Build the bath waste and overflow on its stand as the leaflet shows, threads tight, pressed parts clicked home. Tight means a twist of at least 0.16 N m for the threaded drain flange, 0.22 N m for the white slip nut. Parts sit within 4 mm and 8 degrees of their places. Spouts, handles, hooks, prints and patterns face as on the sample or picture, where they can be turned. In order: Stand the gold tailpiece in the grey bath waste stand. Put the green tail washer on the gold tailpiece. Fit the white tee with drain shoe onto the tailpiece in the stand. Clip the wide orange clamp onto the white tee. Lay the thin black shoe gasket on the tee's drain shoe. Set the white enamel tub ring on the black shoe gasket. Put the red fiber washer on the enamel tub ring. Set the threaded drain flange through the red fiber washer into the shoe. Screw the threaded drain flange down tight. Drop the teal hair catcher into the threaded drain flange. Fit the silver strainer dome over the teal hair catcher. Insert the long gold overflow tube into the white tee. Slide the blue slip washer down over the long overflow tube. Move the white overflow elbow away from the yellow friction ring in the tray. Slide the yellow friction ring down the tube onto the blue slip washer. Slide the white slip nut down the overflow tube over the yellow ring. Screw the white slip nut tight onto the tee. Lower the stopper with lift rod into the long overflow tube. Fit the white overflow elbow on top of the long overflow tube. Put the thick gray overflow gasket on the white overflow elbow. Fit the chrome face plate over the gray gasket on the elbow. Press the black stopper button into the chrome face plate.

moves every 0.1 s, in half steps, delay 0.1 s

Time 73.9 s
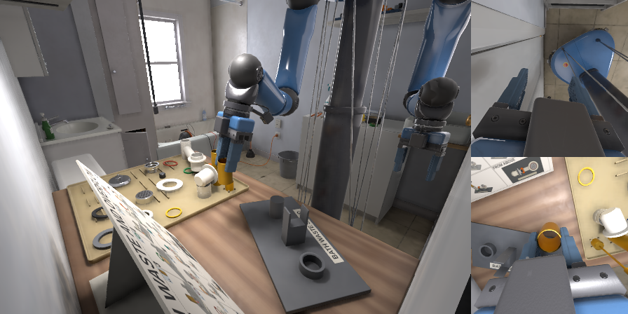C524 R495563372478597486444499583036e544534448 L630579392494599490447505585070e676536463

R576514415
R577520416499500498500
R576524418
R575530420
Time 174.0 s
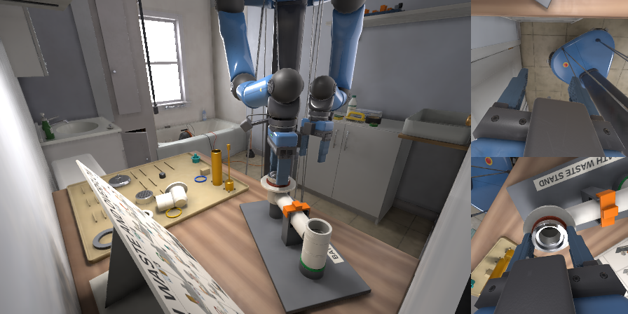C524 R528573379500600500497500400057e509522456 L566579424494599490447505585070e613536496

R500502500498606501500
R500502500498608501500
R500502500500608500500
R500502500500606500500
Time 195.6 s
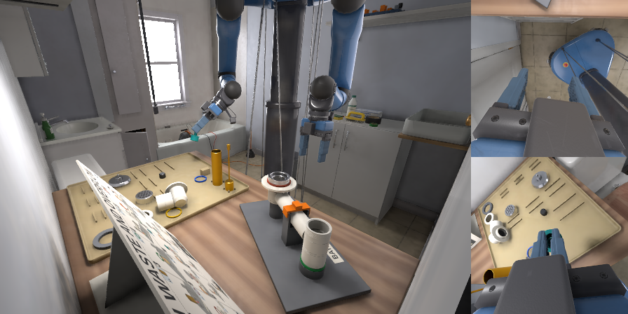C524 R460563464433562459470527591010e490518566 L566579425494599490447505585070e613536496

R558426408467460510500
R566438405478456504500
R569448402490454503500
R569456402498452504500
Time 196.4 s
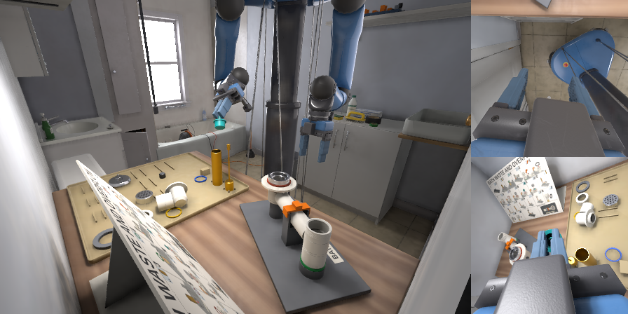C524 R488541421472545415420537546010e485529550 L566579424494599490447505585070e613536496

R569502402530462513500
R570512404542466513500
R569522409551470514500
R566530412551472514500
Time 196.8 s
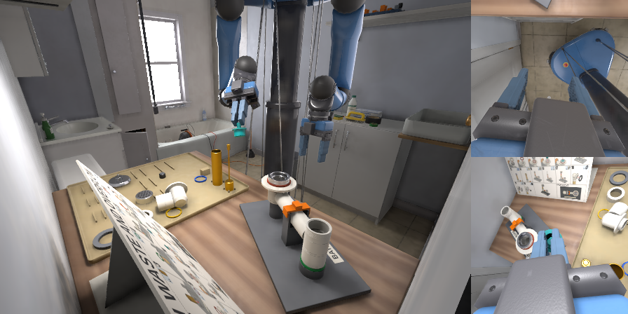C524 R504542400489564424406518530010e493539519 L566579424494599490447505585070e613536496

R559540420544476512500
R552548430534480509500
R540546450523484507500
R523538470514490505500
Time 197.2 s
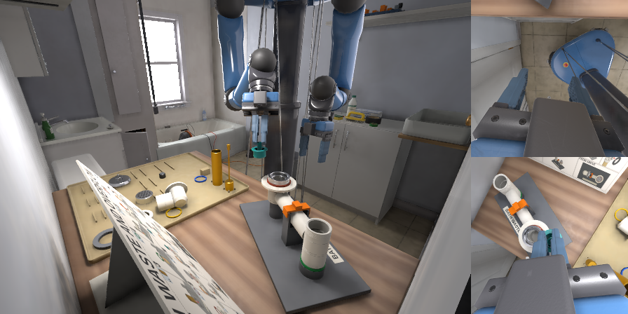C524 R517552382493584446401502516010e501537486 L566579424494599490447505585070e613536496

R510524487507496502500
R503510498503498500500
hold
hold
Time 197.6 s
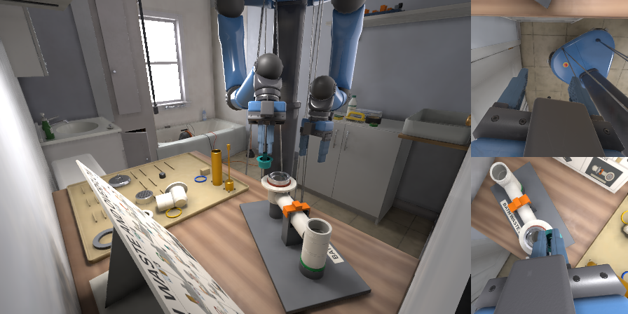C524 R519556380494587450401500512010e503535480 L566579424494599490447505585070e613536496

R502500499
R514502495
R527506492
R537510489
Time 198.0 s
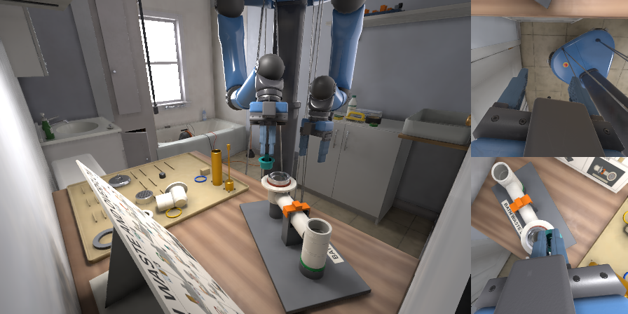C524 R521557379494586450401500512010e504535480 L566579424494599490447505585070e613536496

R542512489
R531516491
R516520495502500499500
R504518499
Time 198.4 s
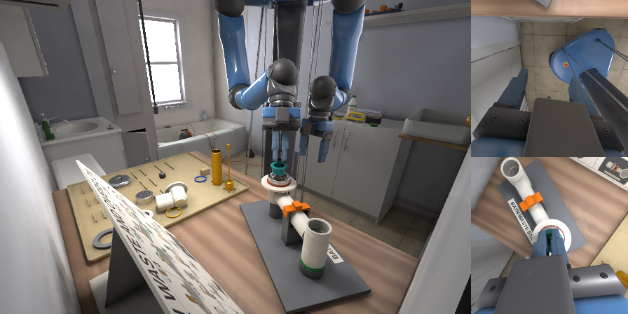C524 R528560377494587450401500512010e506534478 L566579424494599490447505585070e613536496

R500514500500500500500
R500516500
R501520502
R500522503
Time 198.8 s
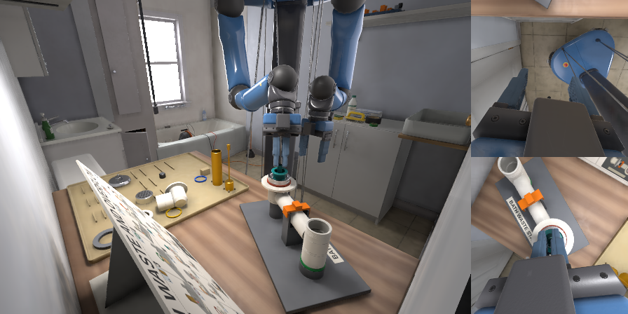C524 R529564377494587451401500512010e506534478 L566579424494599490447505585070e613536496

R500522500
R500518500
R500514500
hold
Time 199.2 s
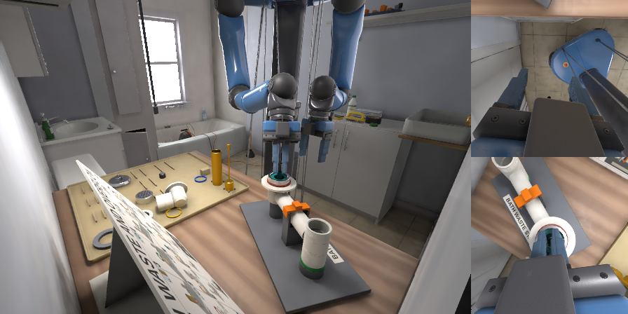C524 R529569377494587451401500512010e506535479 L566579424494599490447505585070e613536496

hold
hold
R500500500
R498498501500500500510
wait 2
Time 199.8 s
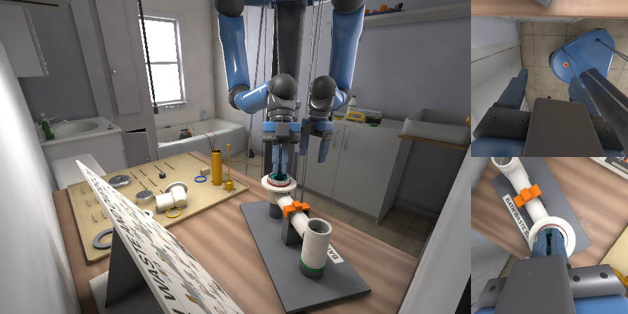C524 R529569377494587450401500512010e506535480 L566579424494599490447505585070e613536496

hold
R500496500
R499484498
R493470500
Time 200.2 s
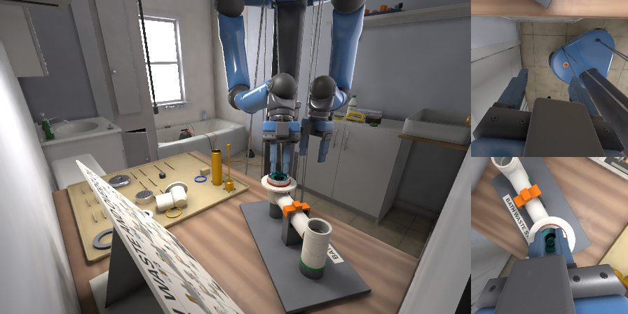C524 R528568377494587450401500512020e506535480 L566579424494599490447505585070e613536496

R466462508503500500500
R435464517504500499540
R410474521504500499540
R395486524506500501540
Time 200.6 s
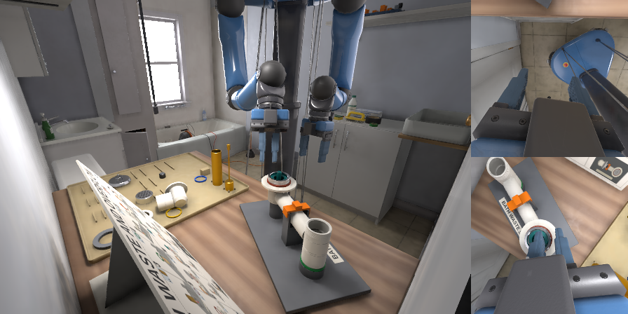C524 R518560379494588452401500512020e504535480 L566579424494599490447505585070e613536496

R392496527507500500540
R392502527507498500529
R393508524508498501500
R394512526510500500500
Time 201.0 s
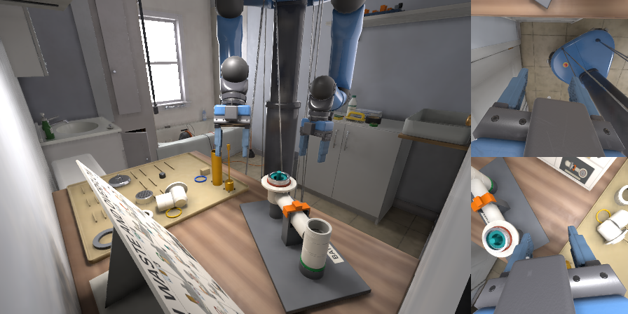C524 R494560385495590456401500511060e497537484 L566579424494599490447505585070e613536496

R394516526510500500500
R392518527510500500500
R395522527510500500500
R397524526510498500500
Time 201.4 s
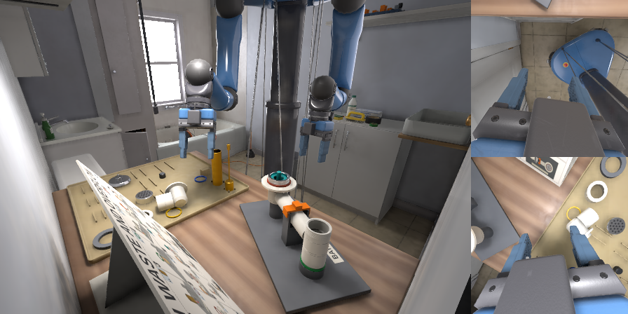C524 R470563391496593464401500510066e491537485 L566579424494599490447505585070e613536496

R395528524510498500500
R395532524509500498500
R400538524507500500500
R403542524506500501500
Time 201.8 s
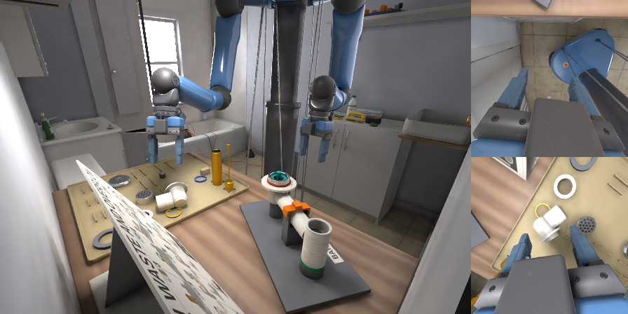C524 R447571396498595470400501509066e484536483 L566579424494599490447505585070e613536496

R413546521506500501500
R428548517
R448540512503500500500
R470528507
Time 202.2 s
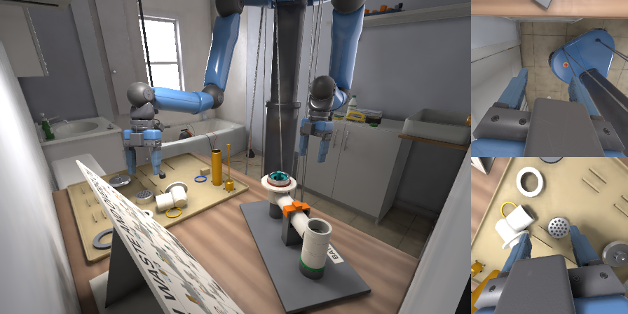C524 R429581401499596473400501509066e477534481 L566579424494599490447505585070e613536496

R487514502501500502500
hold
hold
R501500502
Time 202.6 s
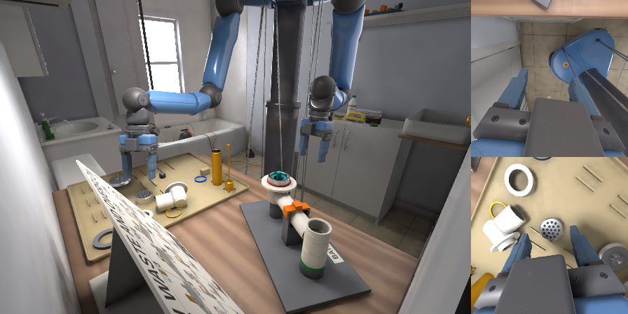C524 R426584401498597474400500509066e475533480 L566579424494599490447505585070e613536496

hold
hold
R500518500
R500536500
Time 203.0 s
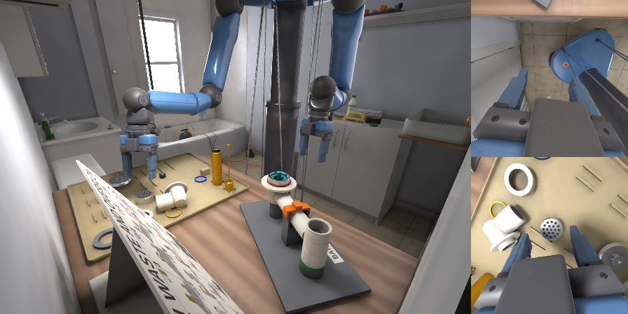C524 R426584401498597474400500509066e475533480 L566579424494599490447505585070e613536496

R500550500
R500558500
R500550500
R500536500
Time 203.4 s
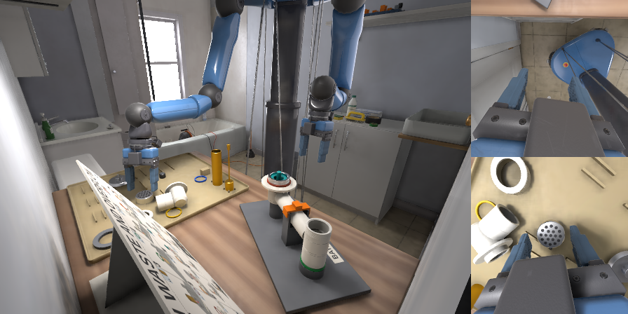C524 R426596401498597474400500509066e475533480 L566579424494599490447505585070e613536496

R500526500
R500518500498500501460
R500506500500500500460
R500502500500500500460
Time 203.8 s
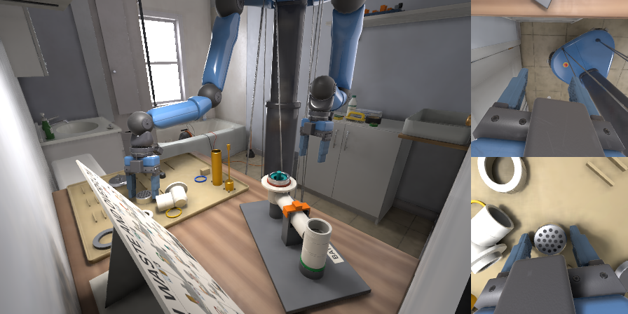C524 R426602401498597474400500509066e475533480 L566579424494599490447505585070e613536496

hold
R501500502500500500460
R500498500500500500490
R500496500500500500490
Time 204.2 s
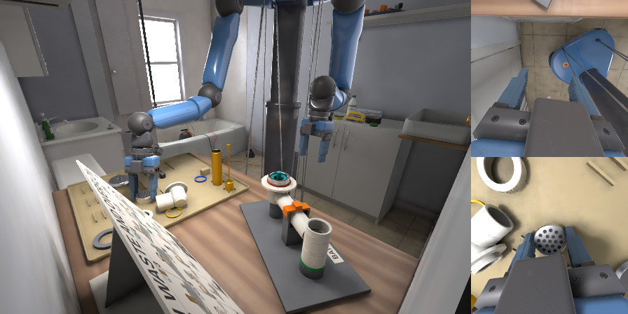C524 R426602401498597474400500509052e475533480 L566579424494599490447505585070e613536496

R500486500500500500490
R502472499
R506452498
R515436496
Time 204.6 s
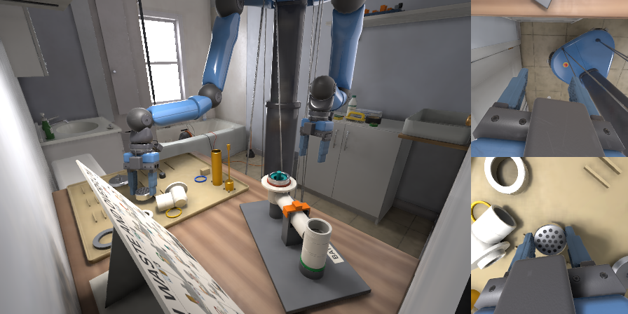C524 R426597401498597474400500509052e475533480 L566579424494599490447505585070e613536496

R536424491
R558416486
R575420480500502500500
R586430475
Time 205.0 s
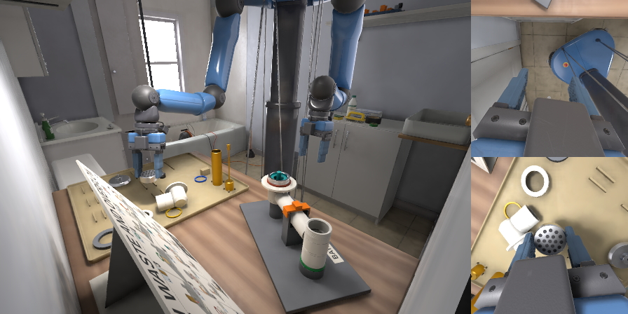C524 R435580398497596474400500509052e478534481 L566579424494599490447505585070e613536496

R593440474
R599448472
R603456470502502499500
R603460470
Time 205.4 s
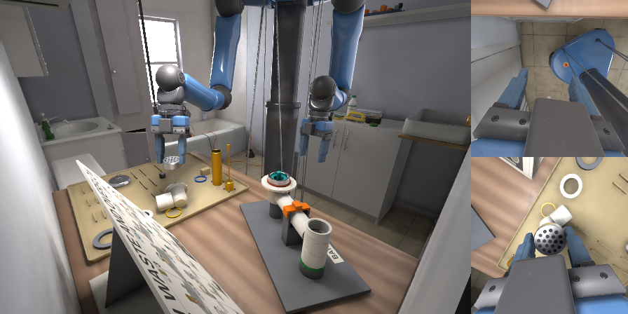C524 R457567393497597474401499510052e485535480 L566579424494599490447505585070e613536496

R605464470
R608470470
R608476470499502498500
R608480470
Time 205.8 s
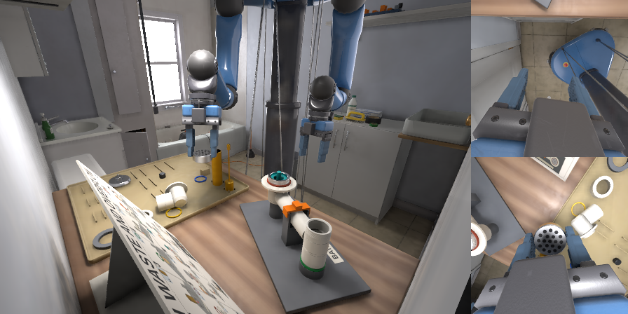C524 R481559386497597474401499511052e491534475 L566579424494599490447505585070e613536496

R608484470
R608488470
R602496472500500500500
R591502474
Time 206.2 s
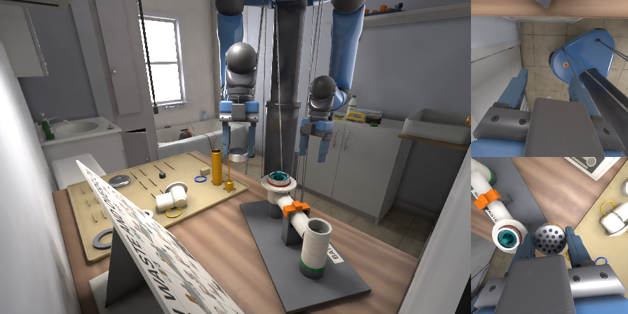C524 R505556379497597474401500512052e499531469 L566579424494599490447505585070e613536496

R568506481
R544510489
R521506494
hold
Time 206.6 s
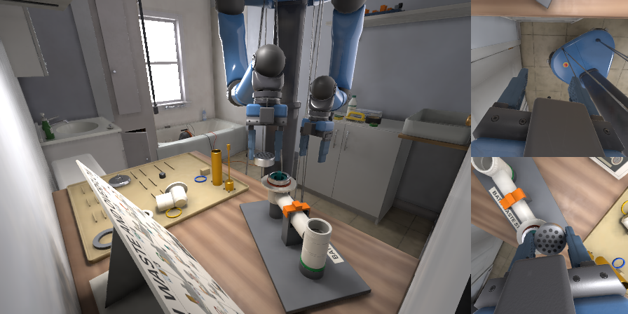C524 R519558375496597474401499512052e505528464 L566579424494599490447505585070e613536496

hold
hold
hold
hold
R516504505
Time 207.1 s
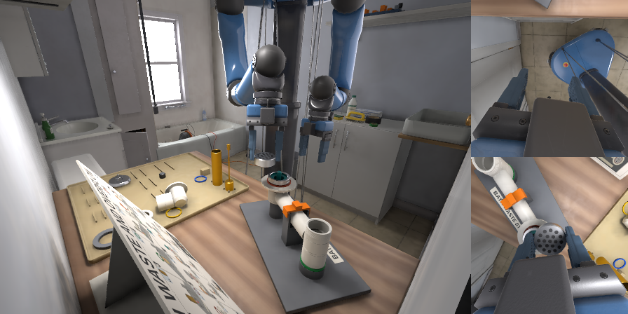C524 R518558375497597474401500512052e505528464 L566579424494599490447505585070e613536496

R534508509
R544512512
R544514512
R530518507
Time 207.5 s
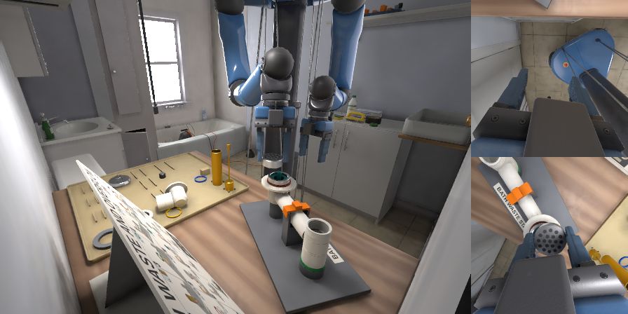C524 R525560377497597474401500512052e507529465 L566579424494599490447505585070e613536496

R514520502
R503520500
R499516498
R497518500
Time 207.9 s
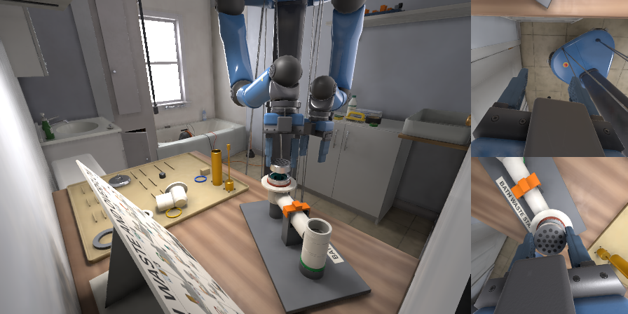C524 R529564378497597474401500512052e508529467 L566579424494599490447505585070e613536496

R498522501
R501520502
R500514500
R500512500
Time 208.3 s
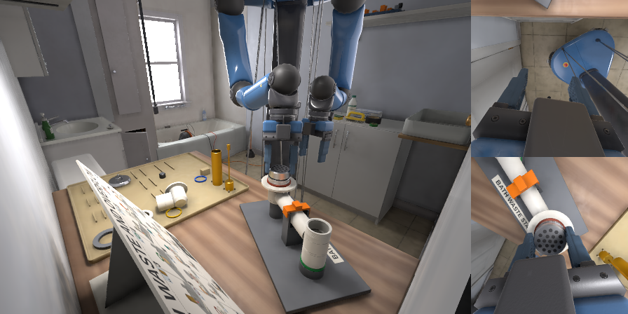C524 R529569378497597474401500512052e508530468 L566579424494599490447505585070e613536496

R499518498
R499524498
R499528498
R499530498
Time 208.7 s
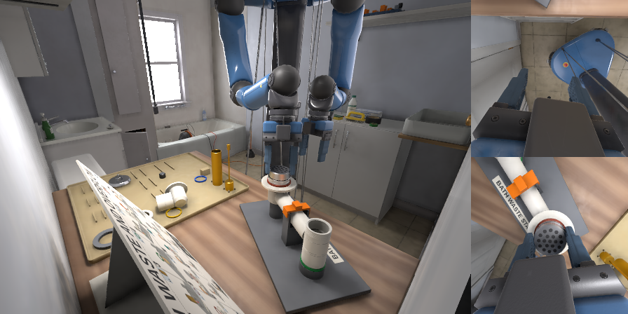C524 R529569378497596473401500512052e508529468 L566579425494599490447506585070e613536496

hold
hold
hold
R499516498502502499500
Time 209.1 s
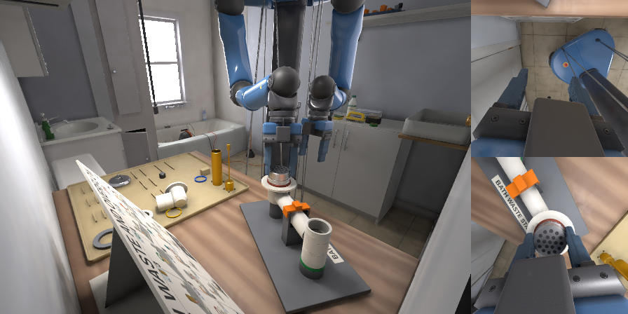C524 R529570378497596473401500511052e508530468 L566579425494599490447506585070e613536496

R500508500
R500500500
R500494500
R498492501
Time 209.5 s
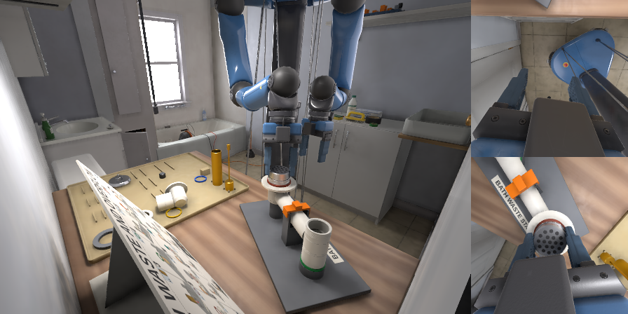C524 R529570378497596473401500512052e508530468 L566579424494599490447505585070e613536496

hold
R501494502
hold
hold
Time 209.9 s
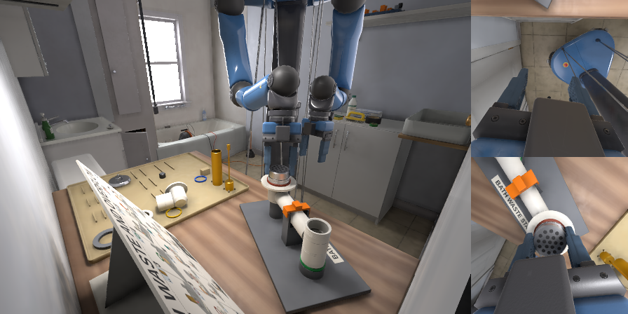C524 R529569378497597474401500512052e508530468 L566579424494599490447505585070e613536496

hold
R501498502
R503498500500500500511
hold
hold
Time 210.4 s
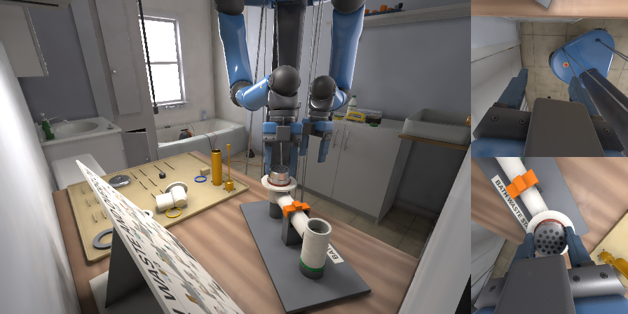C524 R529569378497597474401500512052e508530468 L566579424494599490447505585070e613536496

hold
hold
R498486501
R495468506
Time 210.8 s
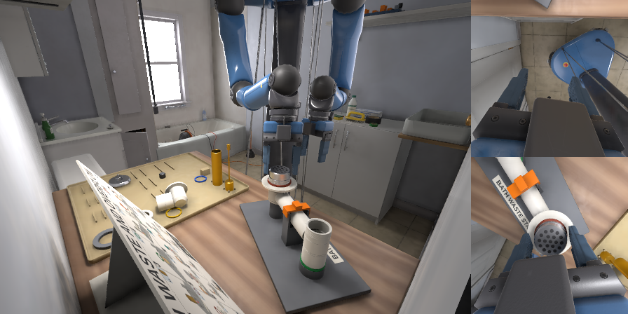C524 R529569378497597474401500512063e508530468 L566579424494599490447505585070e613536496

R483454521497500500500
R465448537496500501488
R447450556491498502500
R433460571491498502500
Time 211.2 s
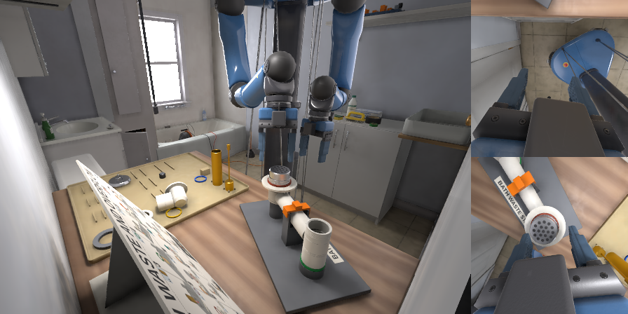C524 R525560382497596472401500512063e506531470 L566579424494599490447505585070e613536496

R427472579488500501500
R427482579487498502500
R425492580487498502500
R425498580487498502500
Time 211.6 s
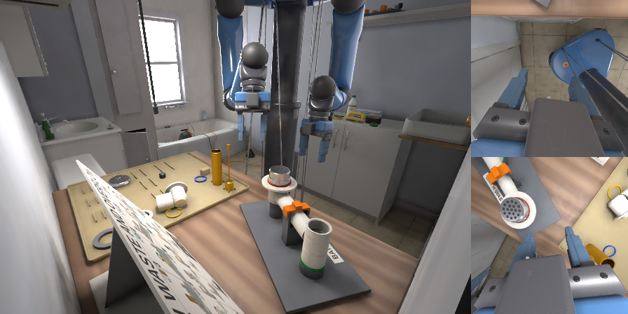C524 R510553398497593463401501511051e499538488 L566579424494599490447505585070e613536496

R427506579487498502500
R428514577487500502500
R433524571490500503500
R443532561494500502500
